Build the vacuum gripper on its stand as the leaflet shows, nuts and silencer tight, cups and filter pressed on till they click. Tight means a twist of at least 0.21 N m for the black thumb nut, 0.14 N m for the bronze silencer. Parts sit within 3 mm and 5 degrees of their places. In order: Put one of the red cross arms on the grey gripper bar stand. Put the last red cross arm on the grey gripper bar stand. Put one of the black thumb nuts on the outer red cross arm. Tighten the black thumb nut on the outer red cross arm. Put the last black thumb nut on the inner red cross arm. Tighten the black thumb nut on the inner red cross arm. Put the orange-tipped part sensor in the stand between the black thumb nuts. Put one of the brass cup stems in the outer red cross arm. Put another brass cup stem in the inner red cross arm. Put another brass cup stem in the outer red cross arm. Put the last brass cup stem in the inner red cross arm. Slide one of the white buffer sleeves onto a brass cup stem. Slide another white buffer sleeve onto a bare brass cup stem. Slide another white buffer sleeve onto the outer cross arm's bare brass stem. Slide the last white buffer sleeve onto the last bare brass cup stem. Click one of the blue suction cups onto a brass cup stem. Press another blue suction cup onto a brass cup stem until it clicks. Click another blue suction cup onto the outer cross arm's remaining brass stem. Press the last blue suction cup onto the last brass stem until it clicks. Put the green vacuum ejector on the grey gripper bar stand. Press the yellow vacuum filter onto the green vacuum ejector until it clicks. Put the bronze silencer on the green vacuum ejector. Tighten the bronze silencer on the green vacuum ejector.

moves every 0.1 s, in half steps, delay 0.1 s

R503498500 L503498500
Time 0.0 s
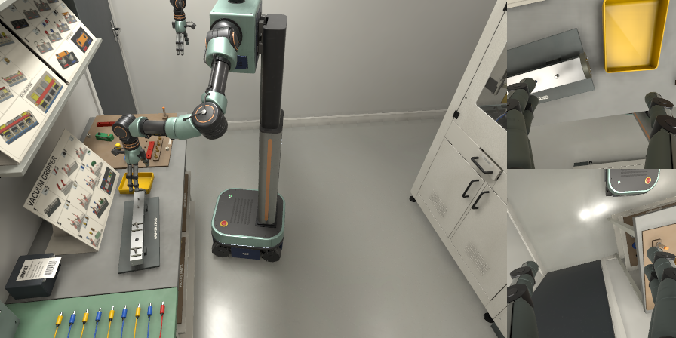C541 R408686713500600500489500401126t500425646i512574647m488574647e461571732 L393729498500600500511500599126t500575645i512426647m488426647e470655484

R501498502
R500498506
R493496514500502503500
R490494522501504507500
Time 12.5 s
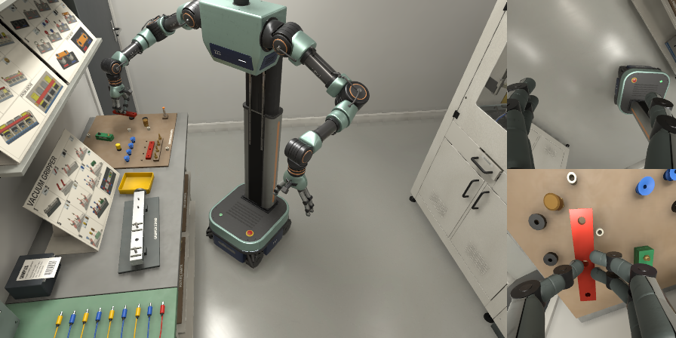C541 R338733622499600497471497404007t500482643i512506645m488506645e386652684 L543729464500600500421500561126t500575645i512426647m488426647e594655522

B510517512
B515524518
B520532524
B524539529
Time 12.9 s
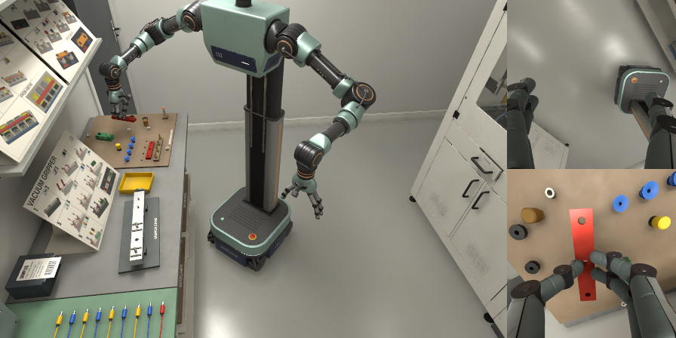C541 R342733605499600497476497403007t500482643i512506645m488506645e386652668 L553729456500600500418500557126t500575645i512426647m488426647e603655516

B527546534
B529551538
B531554540
B533557542
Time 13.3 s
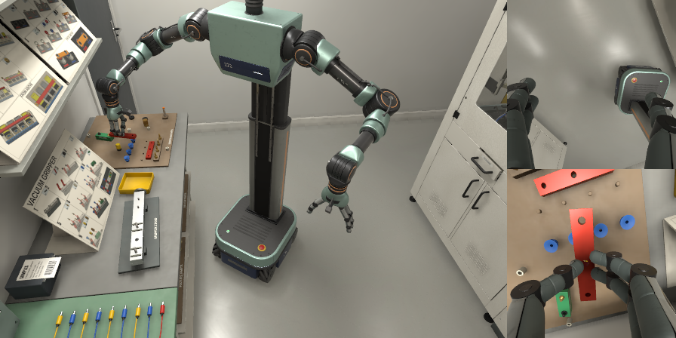C541 R354733564500600497486497401007t500482643i512506645m488506645e391652633 L580729440500600500412500548126t500575645i512426647m488426647e623655506

B535559544
B535560545
B535561546
B535562546
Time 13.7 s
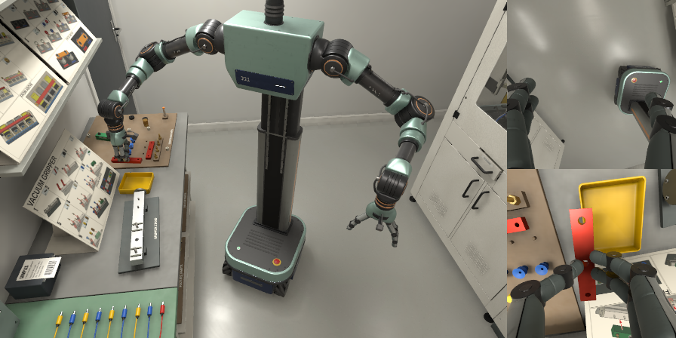C541 R373733518500600497500497400007t500482643i512506645m488506645e402652591 L615729425500600500407500536126t500575645i512426647m488426647e648655496

B535560544
B532555541
B531552540
B528547536
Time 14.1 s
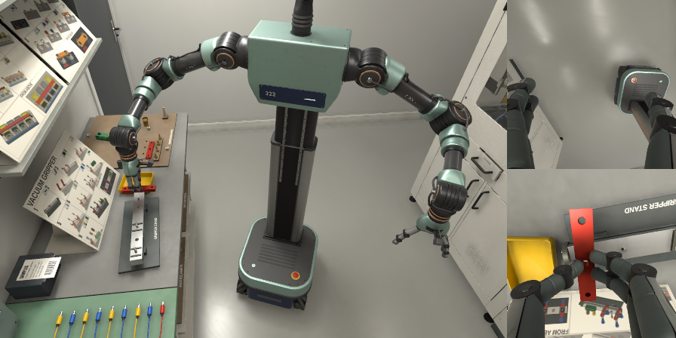C541 R399733476500600498513498401007t500482643i512506645m488506645e417651552 L650729415500600500403500523126t500575645i512426647m488426647e674654489

B525542531
B521536527
B518529522
B513521516
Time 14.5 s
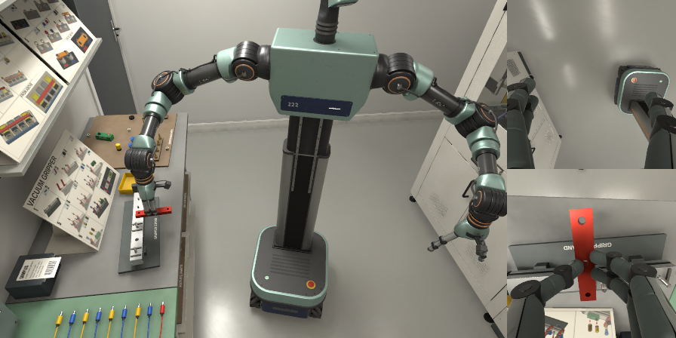C541 R420733449500600498521498402007t500482643i512506645m488506645e429651528 L675730410500600500401499515126t500575645i512426647m488426647e691654487

B509514511
B504507505
hold
hold
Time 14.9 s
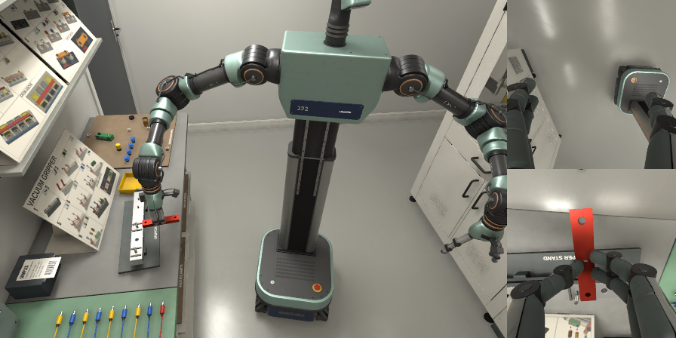C541 R423733446500600497523497403007t500482643i512506645m488506645e433651523 L679729410500600500401500513126t500575645i512426647m488426647e695654487

hold
hold
hold
hold
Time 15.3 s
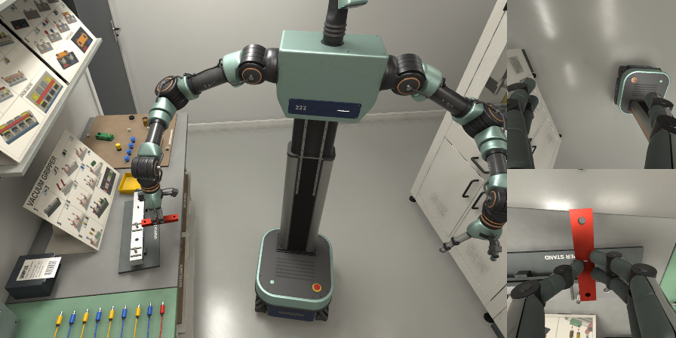C541 R422733446500600497523497403007t500482643i512506645m488506645e433652523 L678729410500600500401500513126t500575645i512426647m488426647e694655487

hold
hold
R479498476
R459498443498500501500
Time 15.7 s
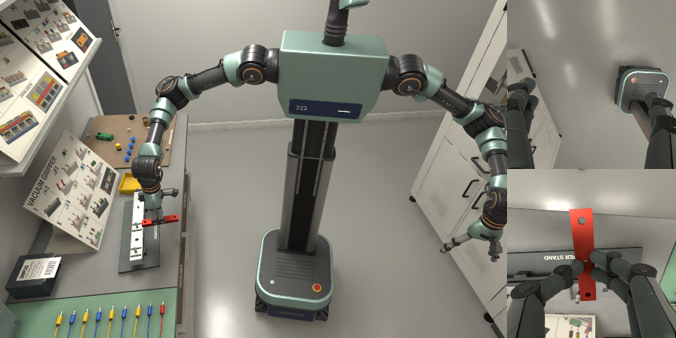C541 R419733442500600497523497403007t500482643i512506645m488506645e434655521 L678729411500600500401500513126t500575645i512426647m488426647e695655487

R451498418498502501500
R446500409
R447500414498500501500
R453500424497500503500
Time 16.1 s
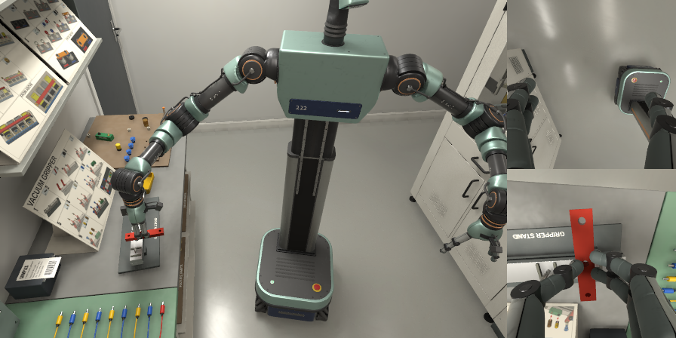C541 R409733426500600496522496402007t500482643i512506645m488506645e444669499 L678729410500600500401500513126t500575645i512426647m488426647e694655487

R470498452
R487498482
hold
hold
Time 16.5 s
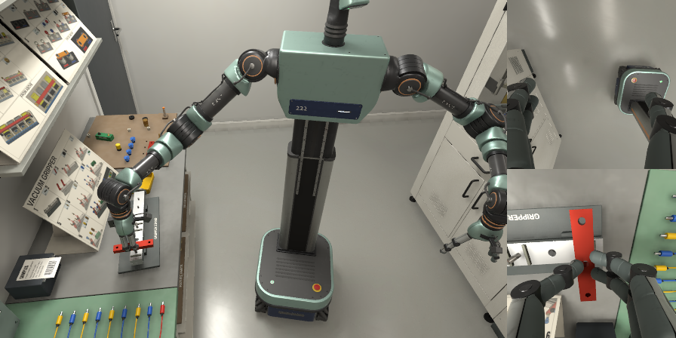C541 R406734419499600496522496402007t500482643i512506645m488506645e447669490 L678729410500600500401500513126t500575645i512426647m488426647e695654487

hold
R500498500
hold
hold
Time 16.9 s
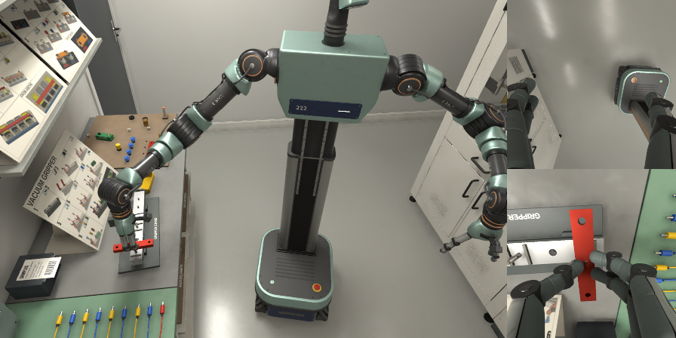C541 R405734419499600496522496402007t500482643i512506645m488506645e447669490 L678729410500600500401500513126t500575645i512426647m488426647e695655487

R501500502503500500500
R500502503
R501502502500500500500
R501502502
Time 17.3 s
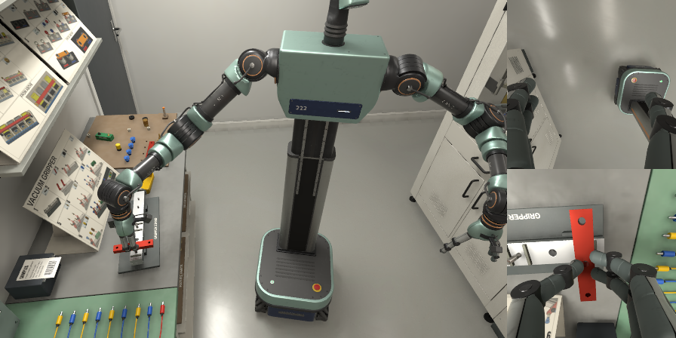C541 R405734419499600497522497402007t500482643i512506645m488506645e447670489 L678729410500600500401500513126t500575645i512426647m488426647e695655487

R501504502
R501506502
R501508502
R500508503
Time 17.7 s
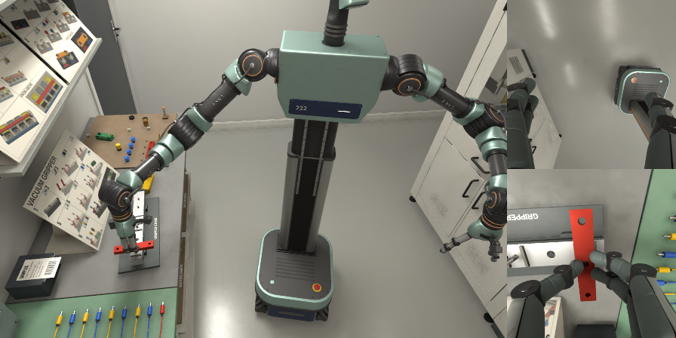C541 R406736419499600496522497402007t500482643i512506645m488506645e448670489 L678729410500600500401500513126t500575645i512426647m488426647e695655487

R500508503
R500508503
R500508503
R500508503
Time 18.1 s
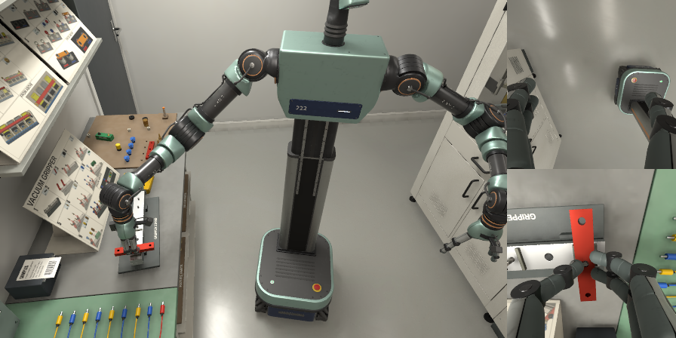C541 R405739419499600497522497402007t500482643i512506645m488506645e448671488 L678729410500600500401500513126t500575645i512426647m488426647e695655487

R501510502
R501510502
R501508502
Rt500517492i500487493m500487493
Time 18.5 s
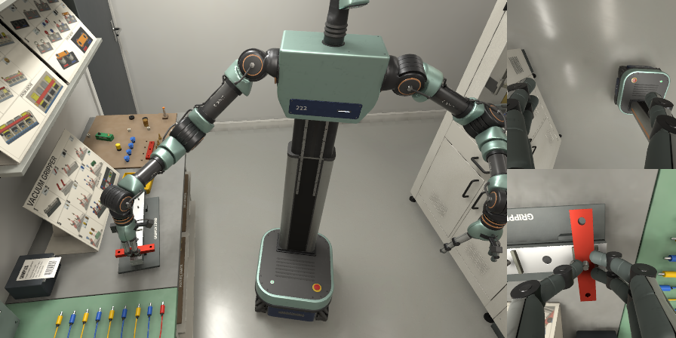C541 R405741419499600496522497402007t500482643i512506645m488506645e449671487 L678729410500600500401500513126t500575645i512426647m488426647e695655487

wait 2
Rt500517493i500488494m500488494
Rt500509496i500497497m500497497
Rt500498501i500511501m500511501
Rt500491502i500519502m500519502
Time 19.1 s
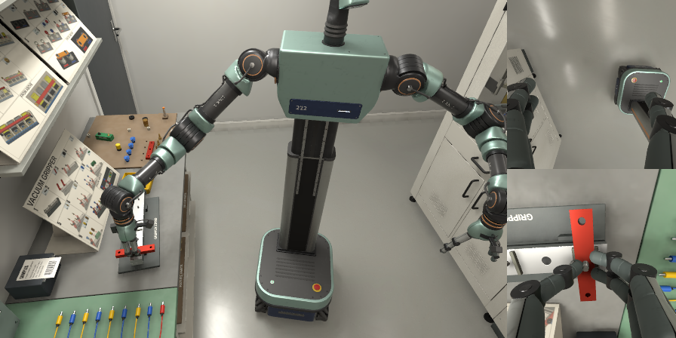C541 R405741419499600496522497402010t500482643i512510645m488510645e449671487 L678729410500600500401500513126t500575645i512426647m488426647e695655487

Rt500490502i500521502m500521502
Rt500490502i500514501m500514501
R500500503t500493501i500506500m500506500
Rt500498500i500501500m500501500
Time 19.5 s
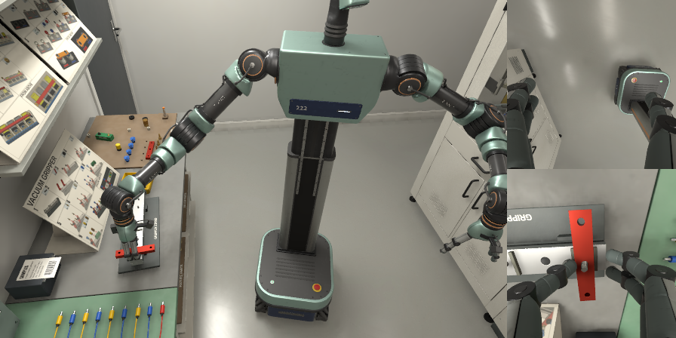C541 R406741419499600496522497402038t500471646i512526646m488526646e449671487 L678729410500600500401500513126t500575645i512426647m488426647e695655487

R501492504500498500500t500502500
R502468506500494500500t500509498i500495499m500495499
R505454506500482500500t500505500i500497500m500497500
R504466505500454500500t500507498i500494499m500494499
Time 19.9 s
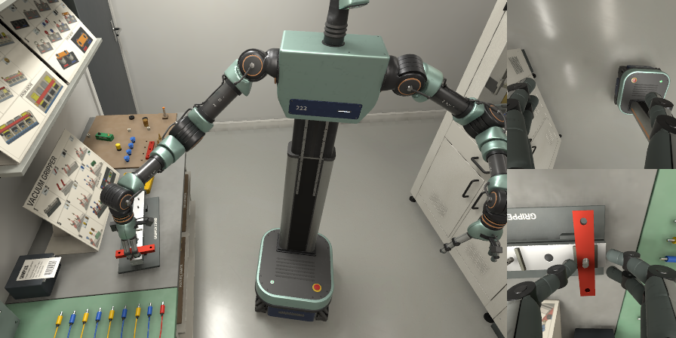C541 R406736419499600496528497404030t500476645i512524646m488524646e448670490 L678729410500600500401500513126t500575645i512426647m488426647e695655487

R504486505499428498500t500499501i500501501m500501501
R504496505500416497500i500500501m500500501
R504498505500414500500t500498501
R505498503500412500500
